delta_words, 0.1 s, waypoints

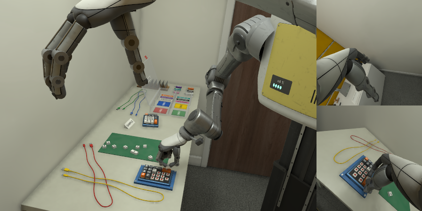R 84 643 883, 2 100 -1, -100 2 2, 2, tips 18 38 123, 19 63 124, 7 49 67, -11 46 60. L -74 120 362, 0 100 0, 87 0 49, 104, tips 9 10 133, 25 -112 135, 6 -113 135, -11 -113 131. Base. Camera 697, 3 39 92, 100 -7 0

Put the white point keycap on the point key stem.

R right 2 down 7 near 15 cw 13 close 1t500508497i501493497m500499501r500499501 L left 1 down 1 tipaway 0 B500500500
